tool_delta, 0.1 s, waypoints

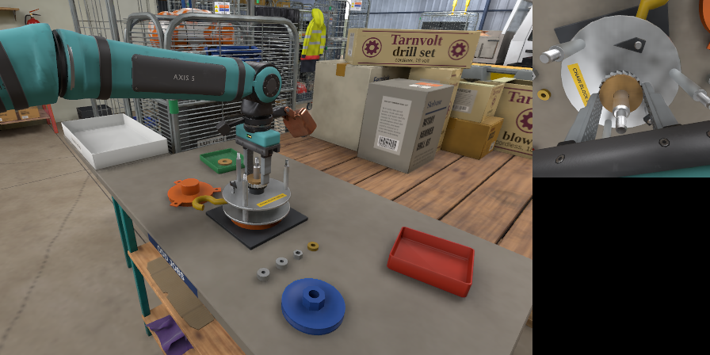R -16 329 694, 0 100 0, -66 0 75, 51. Base. Camera 454, 1 43 90, 100 -2 0

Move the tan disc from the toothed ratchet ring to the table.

R500500480500500500494 B500500500
